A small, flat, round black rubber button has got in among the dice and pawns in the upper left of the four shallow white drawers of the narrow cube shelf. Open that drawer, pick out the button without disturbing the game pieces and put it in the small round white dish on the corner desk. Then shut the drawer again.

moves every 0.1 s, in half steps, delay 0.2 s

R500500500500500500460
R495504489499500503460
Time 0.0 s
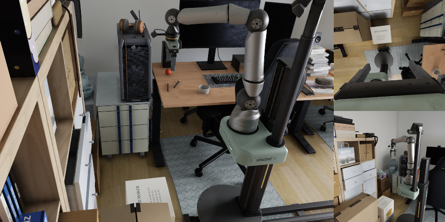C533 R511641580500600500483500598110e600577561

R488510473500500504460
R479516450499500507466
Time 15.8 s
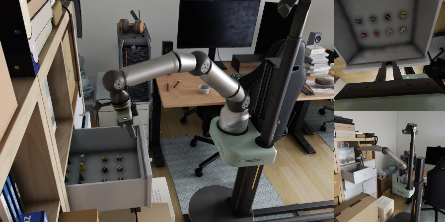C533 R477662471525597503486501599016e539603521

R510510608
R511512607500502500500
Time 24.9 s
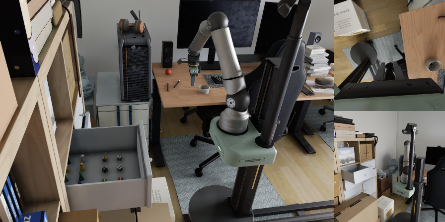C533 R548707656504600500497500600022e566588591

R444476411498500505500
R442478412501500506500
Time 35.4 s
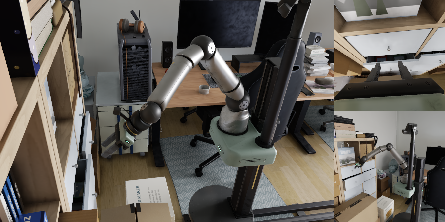C533 R449675455427567487483500598049e541598529

done
